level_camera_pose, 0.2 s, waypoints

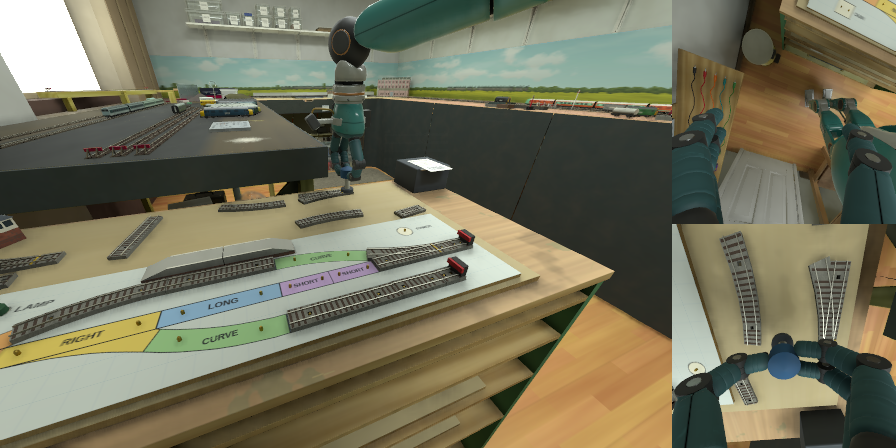R 24 173 513, 0 100 3, -34 -3 94, 23, tips 0 -22 129, 12 18 131, -12 18 131. L -388 -89 -228, 0 100 0, 79 0 61, 126, tips 0 75 145, 12 -74 147, -12 -74 147. Base. Head -43 30. Camera 253, 0 49 87, 100 0 0
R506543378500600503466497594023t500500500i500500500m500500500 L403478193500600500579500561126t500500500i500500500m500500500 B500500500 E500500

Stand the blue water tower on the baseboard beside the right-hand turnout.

R514543371501600503466498594008t500505498i500496499m500495498 E501500
